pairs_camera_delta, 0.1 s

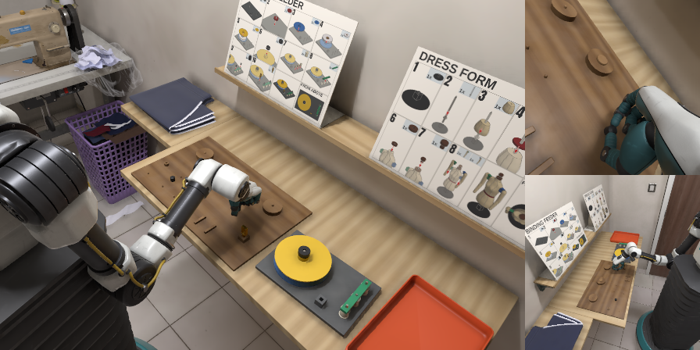R -67 99 1206, -7 75 66, 33 -60 72, 3, tips 18 33 106, 19 59 108, 6 43 69, -10 40 61, -21 39 55. Base. Camera 919, 8 -75 -66

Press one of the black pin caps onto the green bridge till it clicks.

position x=+18 y=-1 z=-18 rotation rx=-0.2 ry=+2.2 rz=+2.0 grip=-3 thumb thumb_x=+0 thumb_y=+3 thumb_z=-1 index index_x=+1 index_y=-5 index_z=-3 middle middle_x=+0 middle_y=+0 middle_z=-3 ring ring_x=+0 ring_y=+0 ring_z=-2 little little_x=+0 little_y=+0 little_z=-1 | base forward=+0 left=+0 turn_left=+0.0
